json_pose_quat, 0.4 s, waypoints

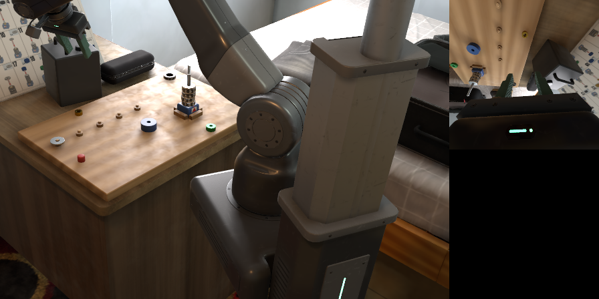R 637 265 211, 29 -31 -91, 73 69 0, 46. Base. Camera -689 450 797, 75 -35 -55, -38 -92 6
{"arm": {"position": [0.637, 0.265, 0.211], "rotation": [0.199, 0.387, 0.896, -0.087], "gripper": 0.046}, "base": [0.000, 0.000, 0.000]}

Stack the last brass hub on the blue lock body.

{"arm": {"position": [0.639, 0.277, 0.072], "rotation": [0.203, 0.344, 0.914, -0.078]}}
